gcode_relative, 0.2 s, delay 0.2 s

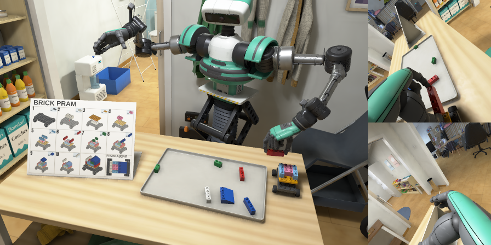R 569 -209 436, 65 68 -34, 71 -70 -3, 96, tips 15 -12 123, 21 106 124, 4 106 125, -13 107 122, -28 104 102. L 327 464 122, 1 0 -100, -57 82 -1, 39, tips 15 -9 124, 15 -81 125, 7 -45 63, -10 -42 56, -22 -42 51. Camera 1230 801 732, -65 -58 -48, -67 74 2

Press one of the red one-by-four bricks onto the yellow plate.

T2 G91 G1 X-4.5 Y11.0 Z-14.4 A-0.1 B-0.4 C-1.1 S24.1
T2 M100 (thumb) -0.5 1.4 0.5
